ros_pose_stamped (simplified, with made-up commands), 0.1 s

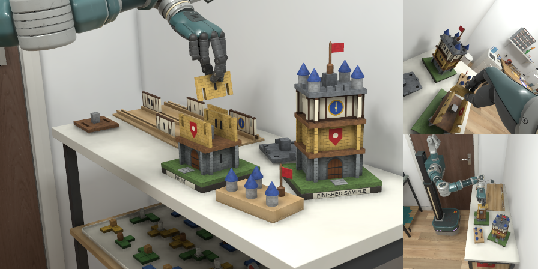R 564 -488 209, 2 -19 -98, 6 -98 19, 2, tips 15 37 125, 24 54 126, 7 55 125, -10 43 56, -22 42 51. Base. Camera -111 -1461 438, 53 80 -28, 83 -56 -4
pose: {position: {x: 0.5642, y: -0.4875, z: 0.2090}, orientation: {x: 0.995, y: 0.030, z: 0.005, w: 0.097}}
gripper: {position: 0.0025}
thumb: {thumb_x: 0.0152, thumb_y: 0.0370, thumb_z: 0.1246}
index: {index_x: 0.0240, index_y: 0.0537, index_z: 0.1261}
middle: {middle_x: 0.0067, middle_y: 0.0552, middle_z: 0.1252}
ring: {ring_x: -0.0105, ring_y: 0.0431, ring_z: 0.0560}
little: {little_x: -0.0220, little_y: 0.0416, little_z: 0.0505}
base: {forward: 0.0000, left: 0.0000, turn_left: 0.000}

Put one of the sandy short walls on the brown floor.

pose: {position: {x: 0.5529, y: -0.5140, z: 0.1951}, orientation: {x: 0.995, y: 0.000, z: 0.000, w: 0.103}}
gripper: {position: 0.0000}
thumb: {thumb_x: 0.0177, thumb_y: 0.0490, thumb_z: 0.1206}
index: {index_x: 0.0223, index_y: 0.0471, index_z: 0.1242}
middle: {middle_x: 0.0056, middle_y: 0.0499, middle_z: 0.1235}
ring: {ring_x: -0.0107, ring_y: 0.0433, ring_z: 0.0559}
little: {little_x: -0.0214, little_y: 0.0408, little_z: 0.0512}
